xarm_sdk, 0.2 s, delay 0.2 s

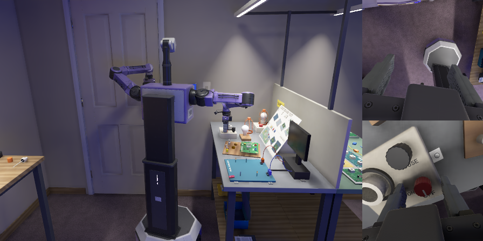R 379 -364 71, 1 0 -100, -100 -1 -1, 61. L 472 350 324, 0 0 -100, 0 -100 0, 94. Base. Camera -1538 -665 731, 90 32 -29, 33 -94 -1
right.set_servo_cartesian([379.5, -363.5, 71.0, -179.6, -0.3, -89.5])
right.set_gripper_position(554)
left.set_servo_cartesian([471.8, 349.9, 324.3, -180.0, 0.0, 0.0])
left.set_gripper_position(850)
base.move(0.0, 0.0, 0.0)

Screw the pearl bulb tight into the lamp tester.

right.set_servo_cartesian([379.9, -363.2, 79.0, -179.6, -0.3, -89.5])
right.set_gripper_position(625)
left.set_servo_cartesian([470.8, 350.6, 323.7, -180.0, 0.0, 0.0])
base.move(-0.1, 0.0, 0.0)
